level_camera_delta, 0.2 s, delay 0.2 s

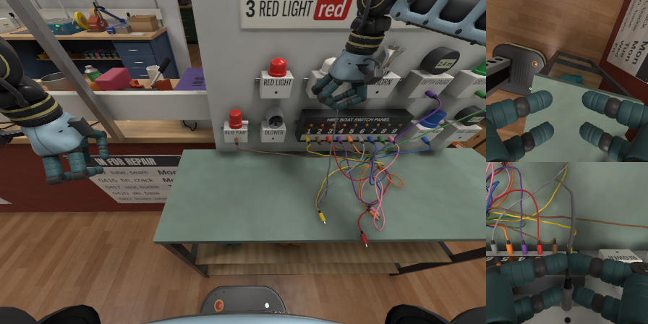R 241 230 399, 0 100 2, -100 0 -2, 0, tips 19 -5 109, 19 7 108, -19 12 108, -19 -11 108. L -327 281 230, 0 100 0, -27 0 96, 25, tips 19 21 109, 19 -21 109, -19 -21 109, -19 21 109. Base. Head 0 48. Camera 502, 0 75 67, 100 0 0

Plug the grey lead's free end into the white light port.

R499500511500498500500t500507495i500489491m500489492r500511492 L500500500500500500501t500501500i500500500m500500500r500501500 B500500500 E500500
